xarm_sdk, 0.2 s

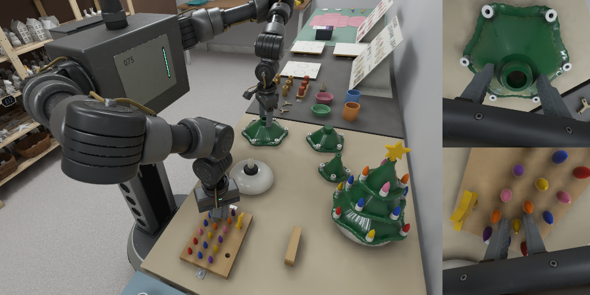R 457 -170 852, -1 0 -100, -67 -74 0, 22. L 397 292 892, 0 0 -100, -71 70 0, 63. Base. Camera 723 -514 1460, -44 64 -63, 86 51 -8
right.set_servo_cartesian([456.6, -169.7, 851.7, 179.8, 0.2, -42.0])
right.set_gripper_position(169)
left.set_servo_cartesian([396.8, 291.9, 891.9, 179.9, -0.1, -134.8])
left.set_gripper_position(484)
base.move(0.0, 0.0, 0.0)

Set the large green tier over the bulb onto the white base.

right.set_servo_cartesian([456.8, -169.3, 851.8, 179.8, 0.2, -42.1])
left.set_servo_cartesian([396.9, 292.1, 891.6, 179.9, -0.1, -134.8])
left.set_gripper_position(175)
base.move(0.1, 0.0, 0.0)
